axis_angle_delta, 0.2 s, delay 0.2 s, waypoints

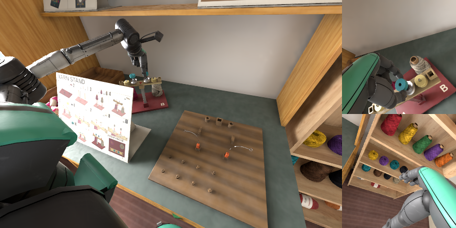R 352 -371 435, 0 0 -100, 100 0 0, 96, tips 15 -12 123, 21 106 124, 4 106 125, -13 107 122, -28 104 102. L 517 538 219, 2 0 -100, -74 -67 -1, 11, tips 12 -29 124, 18 -65 125, 7 -45 70, -10 -42 61, -22 -41 56. Base. Head 37 38. Camera 111 52 510, 56 48 -68, 60 -79 -6

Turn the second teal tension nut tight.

right position: 0.0 0.1 -0.1; rotation: -0.99 -0.04 0.14 0.3; thumb: 0.0 0.0 0.0; index: 0.0 0.0 0.0; ring: 0.0 0.0 0.0
left position: 0.0 0.0 0.1; rotation: 0.00 0.86 -0.51 0.7; gripper: 0.0; thumb: -0.5 -1.9 -0.2; index: 0.5 1.7 -0.4; middle: 0.0 0.0 0.0; little: 0.1 0.0 -0.1
base: 0.0 0.0 0.0
